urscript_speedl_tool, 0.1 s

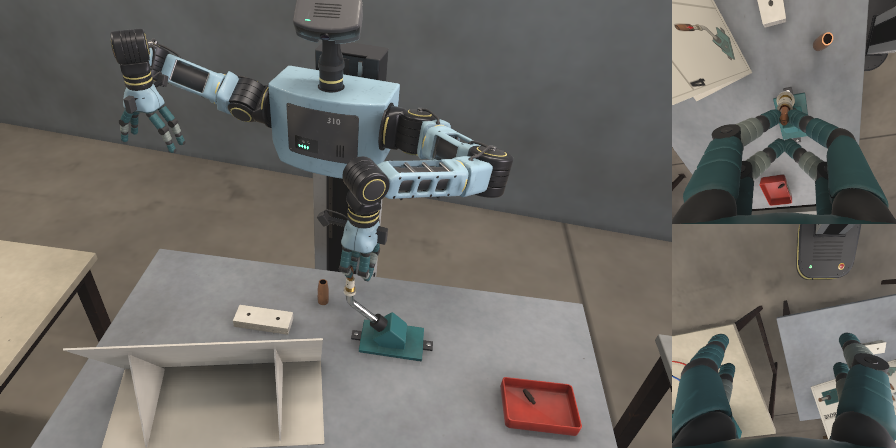R -427 645 1102, 0 100 0, 94 0 -35, 112, tips 19 -66 131, 19 66 131, -19 66 131, -19 -66 131. L 56 762 778, -1 100 -3, 37 3 93, 4, tips 19 10 130, 19 -10 130, -19 -4 130, -19 6 130. Base. Camera 972, 1 63 77, 100 -1 0

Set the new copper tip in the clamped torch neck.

speedl(in_tool([0.000, 0.000, 0.000, 0.00, 0.00, 0.00]), a=5) # right
rq_move(0) # right
set_thumb([0.000, 0.000, 0.000]) # right
set_index([0.000, 0.000, 0.000]) # right
set_middle([0.000, 0.000, 0.000]) # right
set_ring([0.000, 0.000, 0.000]) # right
speedl(in_tool([-0.001, -0.008, 0.009, 0.00, 0.06, 0.32]), a=5) # left
rq_move(255) # left
set_thumb([0.000, 0.060, 0.020]) # left
set_index([0.000, -0.091, 0.040]) # left
set_middle([0.000, -0.091, 0.041]) # left
set_ring([0.000, 0.091, 0.040]) # left
set_base([0.000, 0.000, 0.00])
